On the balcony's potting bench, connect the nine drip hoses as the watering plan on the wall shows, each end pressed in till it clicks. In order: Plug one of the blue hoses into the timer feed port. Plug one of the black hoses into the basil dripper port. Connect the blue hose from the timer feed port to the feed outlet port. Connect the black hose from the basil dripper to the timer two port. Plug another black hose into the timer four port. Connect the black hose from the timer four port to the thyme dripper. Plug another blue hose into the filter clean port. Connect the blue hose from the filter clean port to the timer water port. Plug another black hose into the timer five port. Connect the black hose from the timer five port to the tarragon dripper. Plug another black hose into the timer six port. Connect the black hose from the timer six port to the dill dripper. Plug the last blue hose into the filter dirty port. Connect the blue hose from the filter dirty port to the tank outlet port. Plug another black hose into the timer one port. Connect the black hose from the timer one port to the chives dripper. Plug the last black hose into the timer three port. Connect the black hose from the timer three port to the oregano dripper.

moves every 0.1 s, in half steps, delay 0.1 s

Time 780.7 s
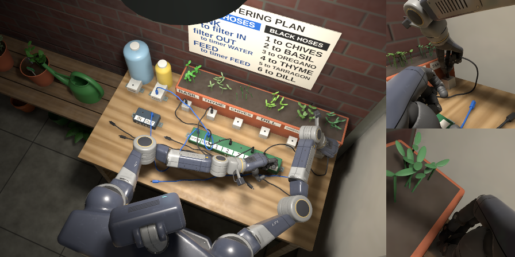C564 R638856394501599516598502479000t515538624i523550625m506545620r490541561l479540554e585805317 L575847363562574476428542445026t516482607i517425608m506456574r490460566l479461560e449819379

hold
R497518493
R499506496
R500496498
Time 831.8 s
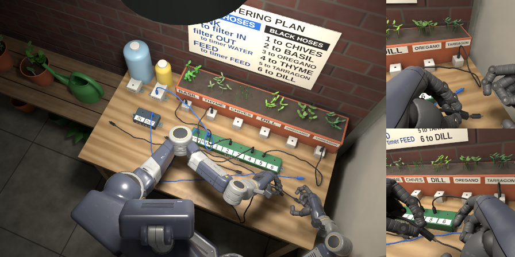C564 R591828332436568535539490592026t516519607i517576608m506543574r490540566l479539560e568846252 L577827341556579475460499408001t515462624i524447625m507445625r490458560l478459554e484806383

R517512523510502485500 L513528573513500534500e510468502
R517514523510504485500 L513530573513500534500
R517514523513504484500 L513530571515500535500
R516516525513502484500 L513532571515498535500
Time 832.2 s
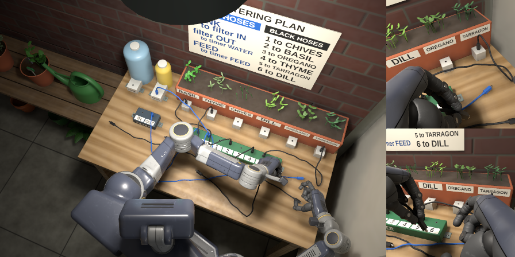C564 R596832338446572543538476589026t516519607i517576608m506543574r490540566l479539560e566848254 L579835360530594485461497408001t515462624i524447625m507445625r490458560l478459554e486799383

R518522525511502483500 L513534573515498535500
R519528523511502483500 L511546560512500528500e528490478
R517532523512502486500 L508562542505500517500e515508484
R513536520510504487500 L507556533503500507500
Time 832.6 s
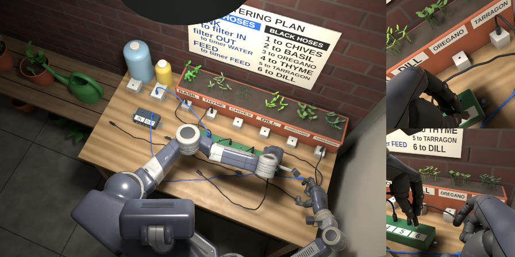C564 R601838343454574549536466587026t516519607i517576608m506543574r490540566l479539560e564849255 L581844373510599492462496408001t515462624i524447625m507445625r490458560l478459554e491796380

R508536515508502489500 L510530538
R504532511505502493500 L512510540
R503524507503502494500 L514502539
R502516502503500496500 L510500528
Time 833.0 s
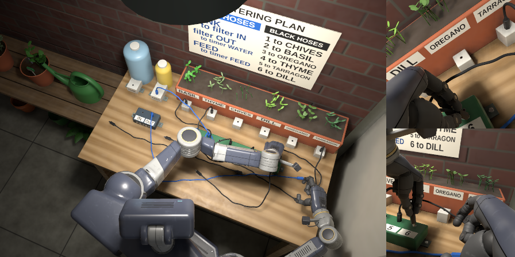C564 R603845347460574553535459584026t516519607i517576608m506543574r490540566l479539560e560851257 L584851381508599492462496408001t515462624i524447625m507445625r490458560l478459554e492799378

hold
L498498502
hold
hold
hold
